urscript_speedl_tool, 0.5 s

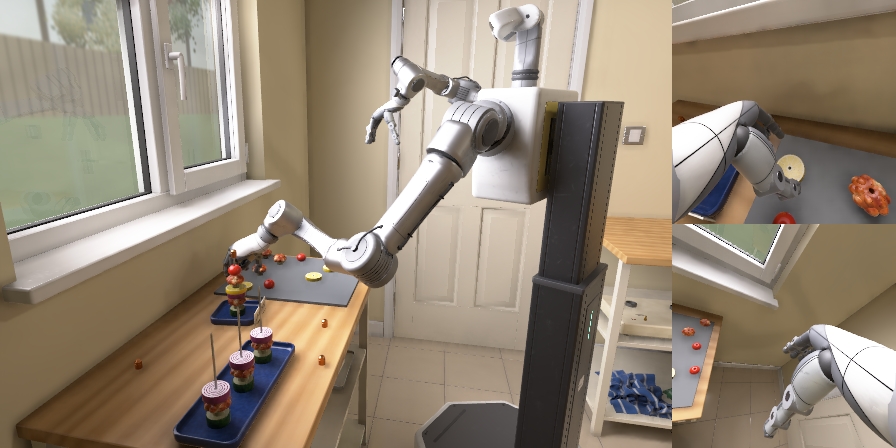R 165 106 1565, 0 100 0, -73 0 69, 104, tips 9 -10 133, 25 112 135, 7 113 135, -11 113 131. L -286 466 1224, -17 91 39, 91 0 41, 48, tips 11 -7 134, 16 -95 136, 7 -47 80, -11 -43 71. Base. Camera 536, 0 26 97, 100 1 0

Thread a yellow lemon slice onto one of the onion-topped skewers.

speedl(in_tool([0.000, 0.000, 0.000, 0.00, 0.00, 0.00]), a=5) # right
rq_move(0) # right
set_thumb([0.000, 0.000, 0.000]) # right
set_index([0.000, 0.000, 0.000]) # right
set_middle([0.000, 0.000, 0.000]) # right
set_ring([0.000, 0.000, 0.000]) # right
speedl(in_tool([-0.026, 0.000, 0.052, 0.00, 0.00, 0.00]), a=5) # left
rq_move(157) # left
set_thumb([0.003, -0.011, 0.000]) # left
set_index([0.000, 0.012, -0.001]) # left
set_middle([0.000, 0.000, 0.000]) # left
set_ring([0.000, 0.000, 0.000]) # left
set_base([0.000, 0.000, 0.000])
